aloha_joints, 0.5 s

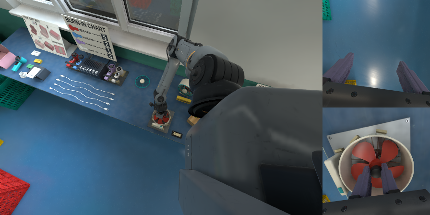R joints 22 63 -91 99 -26 -33 -57, 185 -347 78, 0 0 -100, -29 -96 0, 24. L joints -6 55 -22 107 -63 -41 -107, 327 359 198, 13 -2 -99, -44 -90 -4, 94. Torso joints 647. Base. Head -86 69. Camera 164 -56 1015, 3 -36 -93, -100 -7 0
[-0.103, 0.966, -0.384, 1.864, -1.099, -0.722, -1.874, 1.00, 0.388, 1.097, -1.586, 1.736, -0.457, -0.582, -0.998, 0.26, 0.647, 0.000, 0.000, 0.000, -1.499, 1.200]

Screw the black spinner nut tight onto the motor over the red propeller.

[-0.103, 0.966, -0.384, 1.864, -1.100, -0.722, -1.874, 1.00, 0.280, 1.097, -1.451, 1.733, -0.477, -0.602, -0.318, 0.00, 0.647, 0.000, 0.000, 0.000, -1.499, 1.200]
